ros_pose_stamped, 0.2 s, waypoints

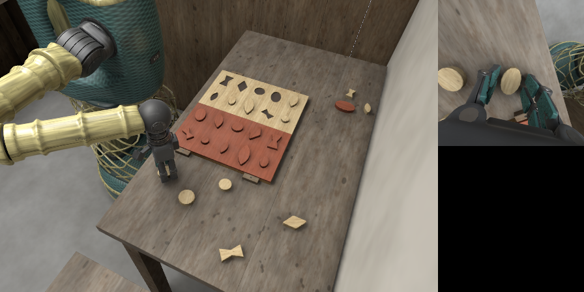R 496 -384 26, 0 0 -100, -76 65 0, 52. Base. Camera 906 -813 852, -29 55 -78, 88 47 0
pose: {position: {x: 0.4957, y: -0.3841, z: 0.0258}, orientation: {x: -0.421, y: 0.907, z: -0.002, w: 0.000}}
gripper: {position: 0.0519}
base: {forward: 0.0000, left: 0.0000, turn_left: 0.000}

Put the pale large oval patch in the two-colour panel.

pose: {position: {x: 0.4958, y: -0.3847, z: 0.0254}, orientation: {x: -0.421, y: 0.907, z: -0.002, w: 0.001}}
gripper: {position: 0.0125}
base: {forward: 0.0002, left: 0.0000, turn_left: 0.000}
